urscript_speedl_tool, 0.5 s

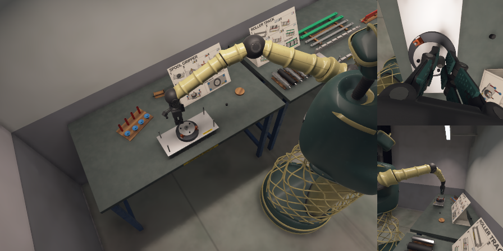R -195 1264 883, 1 100 1, -23 -1 97, 15. Base. Camera 2289, -9 83 55, 99 11 0

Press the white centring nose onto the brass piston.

speedl(in_tool([-0.003, -0.025, 0.015, 0.00, 0.01, 0.00]), a=5)
rq_move(255)
set_base([0.000, 0.000, 0.000])
